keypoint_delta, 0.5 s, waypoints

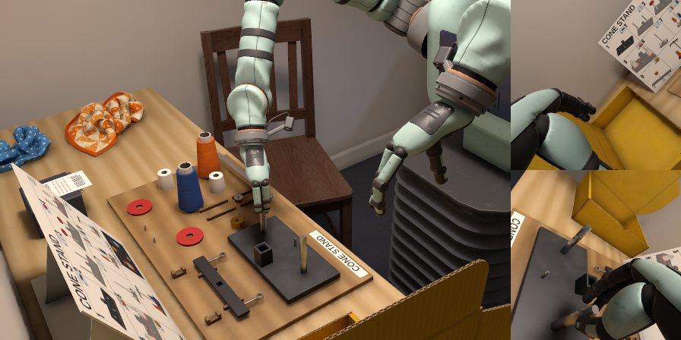R -28 640 868, 0 100 -1, 0 -1 -100, 14, tips 13 26 104, 20 53 106, 5 53 105. L 161 387 538, 0 100 0, 89 0 46, 81, tips 13 10 103, 18 -89 104, 3 -90 105. Base. Camera 747, -3 54 84, 100 6 0

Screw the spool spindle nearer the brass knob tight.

R500500500475500482526500519t500500500i500498500m500500500 L500500500500501500500501500 B500500500
